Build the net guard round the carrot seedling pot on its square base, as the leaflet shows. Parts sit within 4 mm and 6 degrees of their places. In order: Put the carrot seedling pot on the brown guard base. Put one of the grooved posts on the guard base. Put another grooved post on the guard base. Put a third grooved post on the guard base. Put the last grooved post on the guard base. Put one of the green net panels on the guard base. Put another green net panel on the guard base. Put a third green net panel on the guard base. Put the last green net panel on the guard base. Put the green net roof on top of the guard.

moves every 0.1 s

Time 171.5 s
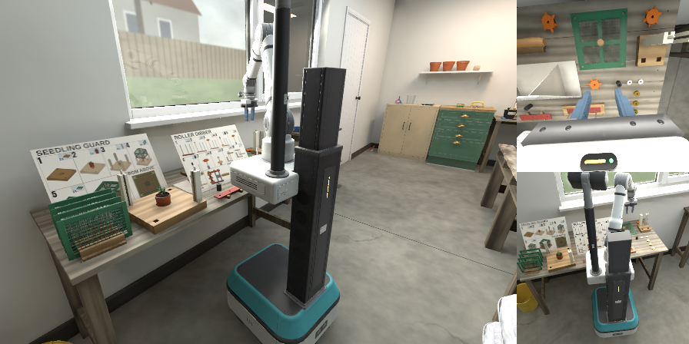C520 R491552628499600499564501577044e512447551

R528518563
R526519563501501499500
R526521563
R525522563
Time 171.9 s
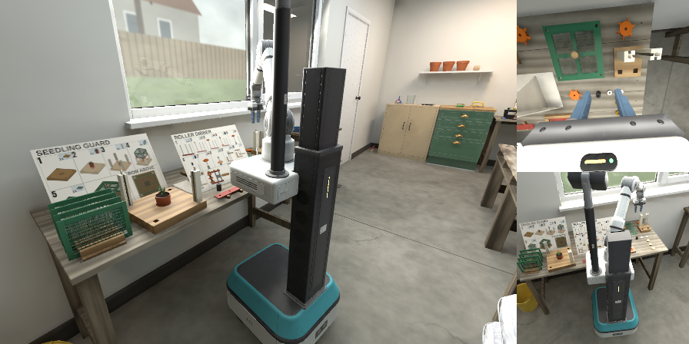C520 R502560657500600499565501576044e514460571

R524523562
R521523558501501500500
R518522552
R515519543
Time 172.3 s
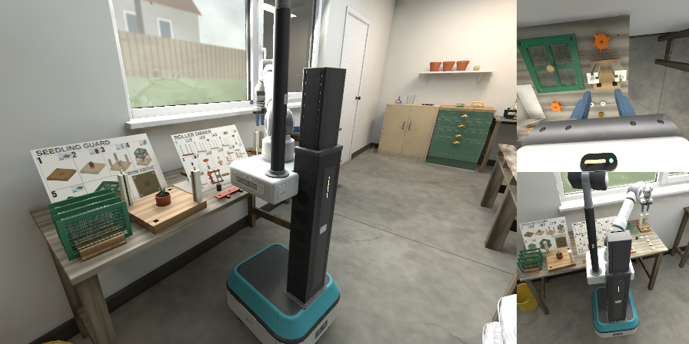C520 R509568680499600499566501575044e516479590

R511516534
R508512523
R505508514
R502503507
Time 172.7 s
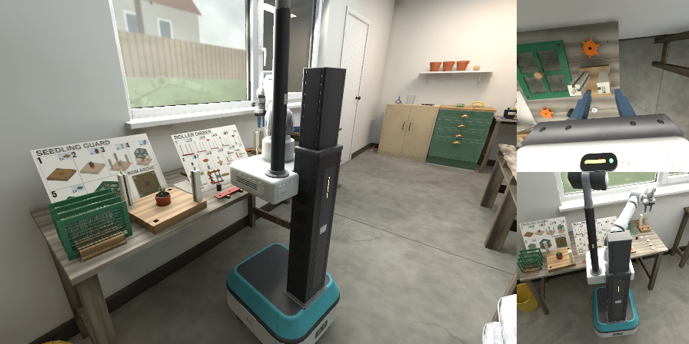C520 R512572688500600500566501575044e518493597

hold
R500500500
hold
hold
hold
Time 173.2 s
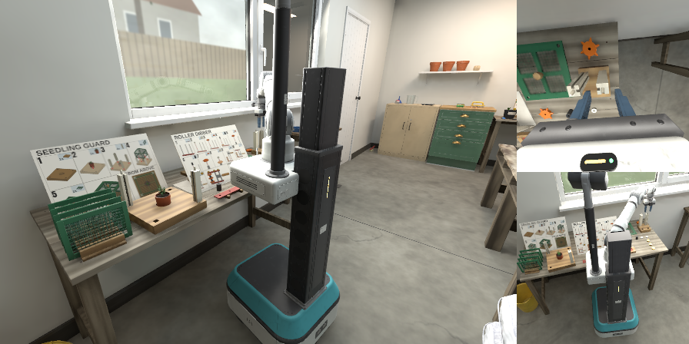C520 R512572688500600500566500575044e518493598

R500505500
R500512499
R500523499
R500529500
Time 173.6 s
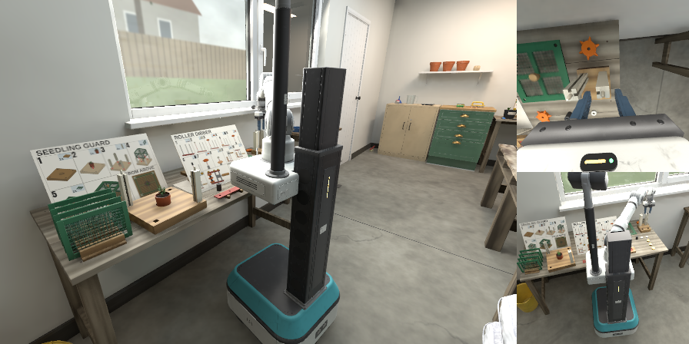C520 R512579688500600500566500575044e518495598

R500530500
R500526500
R500518500
R500512500500500500474
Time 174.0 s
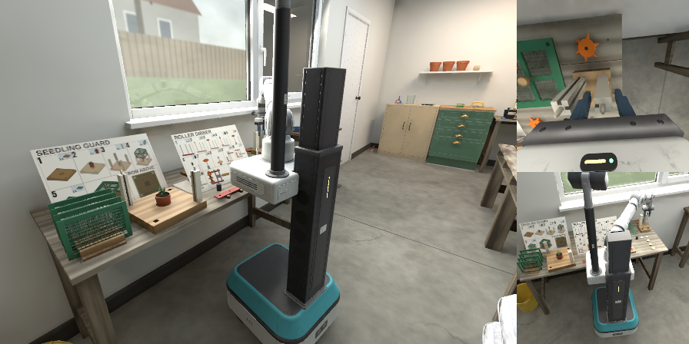C520 R511589688500600500566500575044e518499600

R500505500
R500502500
hold
hold
